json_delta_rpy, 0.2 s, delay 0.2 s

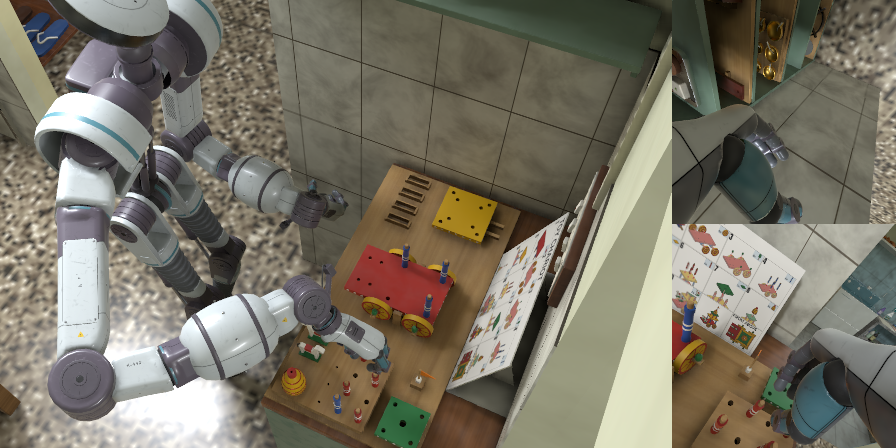R 650 -334 1032, 1 0 -100, 99 -14 1, 24, tips 21 36 153, 34 80 155, 9 80 154. L 332 276 711, -44 83 -34, -71 -9 70, 56, tips 22 -19 153, 30 -96 155, 6 -96 154. Base. Camera 834 -949 2585, -19 50 -84, 95 31 -3

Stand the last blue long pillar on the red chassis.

{"right": {"position": {"x": -12.9, "y": -25.2, "z": -10.2}, "rotation": {"roll": 0.2, "pitch": 0.2, "yaw": 0.1}}}
